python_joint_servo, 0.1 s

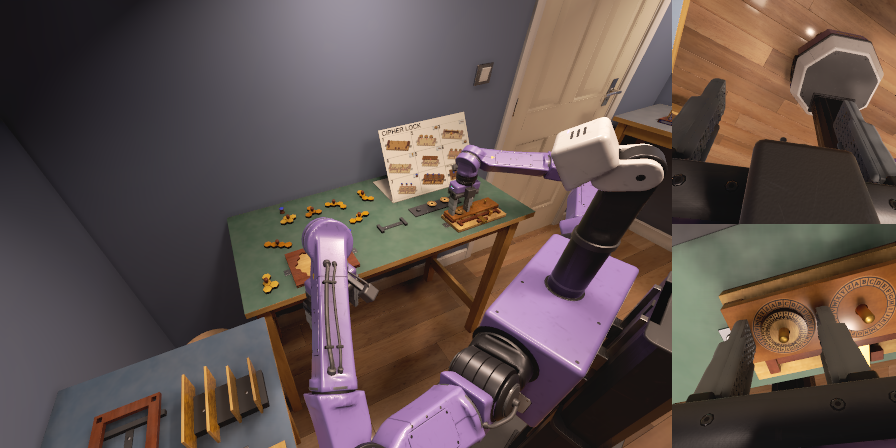R joints 136 70 54 110 69 113 23, 455 -338 46, 0 0 -100, -41 -91 0, 52. L joints 166 78 52 115 10 -160 110, 350 360 192, 0 0 -100, 0 -100 0, 94. Torso joints 603. Base. Camera 32 585 748, 62 -48 -63, -65 -75 -7
right.servo_j([2.368, 1.218, 0.942, 1.920, 1.205, 1.974, 0.398])
right.gripper.move(0.052)
left.servo_j([2.895, 1.357, 0.908, 2.007, 0.173, -2.791, 1.916])
left.gripper.move(0.094)
torso.move(0.603)
base.move(0.000, 0.000, 0.000)

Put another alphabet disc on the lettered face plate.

right.servo_j([2.375, 1.218, 0.945, 1.919, 1.206, 1.980, 0.399])
